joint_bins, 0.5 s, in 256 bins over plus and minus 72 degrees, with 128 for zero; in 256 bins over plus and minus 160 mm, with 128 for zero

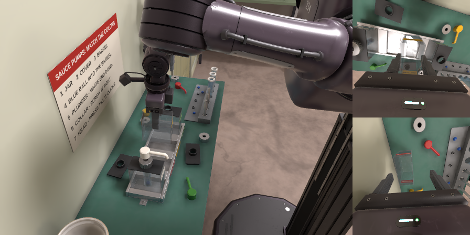R joints 102 42 -126 75 -65 16 36, 562 -328 872, 0 0 -100, -100 3 0, 92. L joints 106 16 -120 98 -57 9 -2, 477 25 893, 6 -8 -99, 11 -99 9, 48. Torso joints 729. Base. Camera 285 657 1434, 16 -76 -63, -98 -21 0

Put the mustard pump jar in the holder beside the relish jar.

128 128 128 128 128 128 128 214 122 122 125 124 133 124 119 103 128 128 128 128
